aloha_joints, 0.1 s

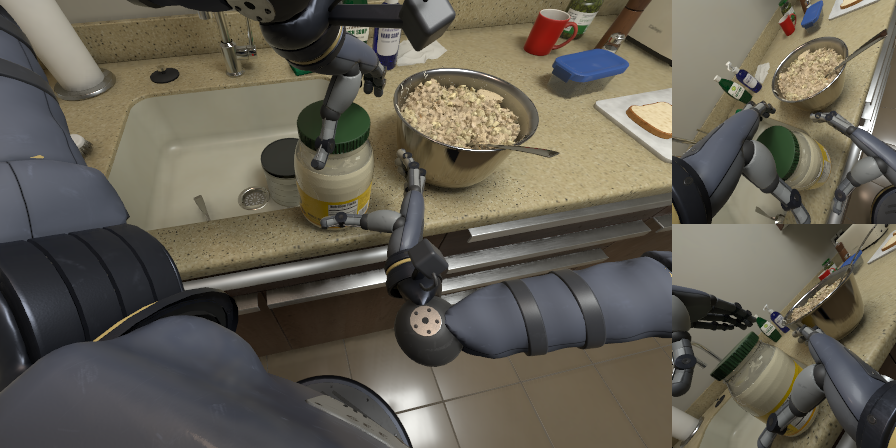R joints 88 5 -117 129 -18 -85 -169, 383 175 1017, 21 97 -12, 98 -20 9, 96, tips 15 -35 108, 21 130 108, 4 128 110, -13 130 105, -30 122 87. L joints 141 60 -107 139 -90 85 -96, 388 201 1100, -1 -1 -100, -99 -11 1, 96, tips 15 36 107, 21 -129 108, 4 -130 108, -12 -130 104, -30 -123 85. Torso joints 645. Camera 111 39 1345, 48 32 -82, 55 -83 0
[2.457, 1.047, -1.870, 2.428, -1.563, 1.486, -1.682, 1.00, 0.015, 0.036, 0.107, 0.021, -0.129, 0.108, 0.004, -0.130, 0.108, -0.012, -0.130, 0.104, -0.030, -0.123, 0.085, 1.541, 0.093, -2.037, 2.243, -0.317, -1.487, -2.943, 1.00, 0.015, -0.035, 0.108, 0.021, 0.130, 0.108, 0.004, 0.128, 0.110, -0.013, 0.130, 0.105, -0.030, 0.122, 0.087, 0.645]

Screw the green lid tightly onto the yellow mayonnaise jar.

[2.458, 1.066, -1.882, 2.422, -1.574, 1.491, -1.694, 1.00, 0.015, 0.036, 0.106, 0.021, -0.129, 0.107, 0.004, -0.130, 0.109, -0.012, -0.130, 0.105, -0.030, -0.125, 0.084, 1.615, 0.094, -2.015, 2.284, -0.209, -1.492, -2.932, 1.00, 0.015, -0.036, 0.106, 0.021, 0.130, 0.107, 0.004, 0.131, 0.108, -0.013, 0.131, 0.105, -0.031, 0.125, 0.083, 0.646]
